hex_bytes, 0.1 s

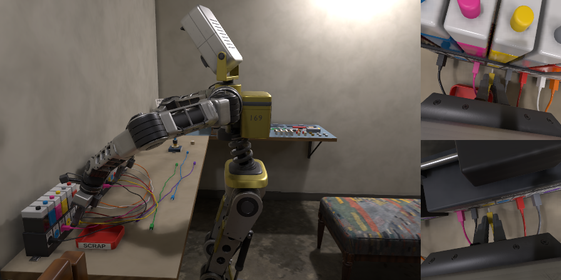R -425 523 1276, -42 91 2, 5 0 100, 11. L -446 521 907, -43 90 2, 5 0 100, 11. Base. Camera 579, 0 26 97, 100 -1 0

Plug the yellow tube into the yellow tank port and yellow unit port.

80A80680680181C7FDFFF808804814800800800FFF800800800
